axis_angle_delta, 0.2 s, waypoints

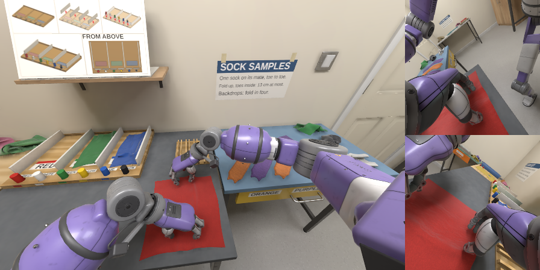R 503 -130 31, 1 2 -100, 38 93 2, 35, tips 15 21 125, 25 71 127, 7 70 126, -10 41 64. L 333 -61 27, 0 0 -100, 38 93 0, 54, tips 15 -12 125, 24 -81 125, 6 -81 126, -10 -40 66. Base. Head -28 36. Camera 173 -41 497, 71 -38 -59, -47 -88 0

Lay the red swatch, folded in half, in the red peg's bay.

right position: 0.0 0.0 -0.2; rotation: 0.89 -0.33 0.31 0.2; gripper: 5.3; thumb: 0.0 -0.9 -0.1; index: -0.2 1.0 -0.1; middle: 0.0 1.1 -0.1; ring: 0.0 0.0 0.1
left position: 0.0 0.0 0.0; gripper: 5.4; thumb: 0.0 0.0 0.0; index: 0.0 0.0 0.0; middle: 0.0 0.0 0.0; ring: 0.0 0.0 0.0
